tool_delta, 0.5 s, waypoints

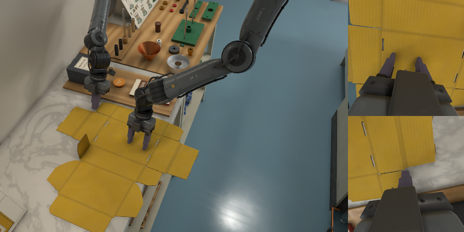R -279 1061 965, -15 93 -35, -93 -1 38, 0. L -86 1060 776, -15 94 -31, -89 0 45, 56. Base. Camera 1078, 4 75 66, 100 -5 0

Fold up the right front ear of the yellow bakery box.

R512489466516500507501 L494500507500500500500 B500500500
